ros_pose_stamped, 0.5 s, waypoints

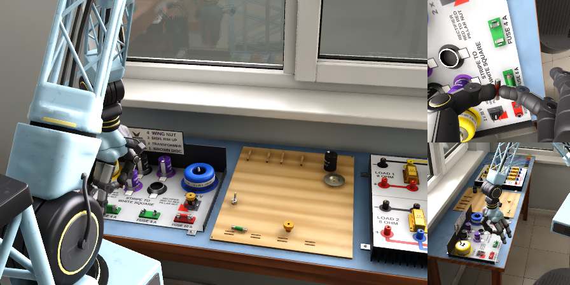R 495 262 67, -1 -1 -100, -100 5 1, 2, tips 0 -15 158, 30 95 176, 0 10 160, -30 96 176. Base. Camera -294 -512 841, 73 44 -52, 49 -87 -4
pose: {position: {x: 0.4954, y: 0.2618, z: 0.0671}, orientation: {x: 0.688, y: -0.726, z: -0.002, w: 0.008}}
gripper: {position: 0.0022}
thumb: {thumb_x: 0.0000, thumb_y: -0.0154, thumb_z: 0.1578}
index: {index_x: 0.0303, index_y: 0.0954, index_z: 0.1758}
middle: {middle_x: 0.0000, middle_y: 0.0101, middle_z: 0.1601}
ring: {ring_x: -0.0303, ring_y: 0.0963, ring_z: 0.1760}
base: {forward: 0.0000, left: 0.0000, turn_left: 0.000}

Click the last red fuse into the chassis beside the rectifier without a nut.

pose: {position: {x: 0.4402, y: 0.3635, z: 0.0449}, orientation: {x: 0.787, y: -0.617, z: -0.007, w: 0.010}}
gripper: {position: 0.0000}
thumb: {thumb_x: 0.0000, thumb_y: -0.0107, thumb_z: 0.1553}
index: {index_x: 0.0303, index_y: 0.0950, index_z: 0.1760}
middle: {middle_x: 0.0000, middle_y: 0.0031, middle_z: 0.1565}
ring: {ring_x: -0.0303, ring_y: 0.0962, ring_z: 0.1761}
base: {forward: 0.0001, left: 0.0000, turn_left: 0.000}
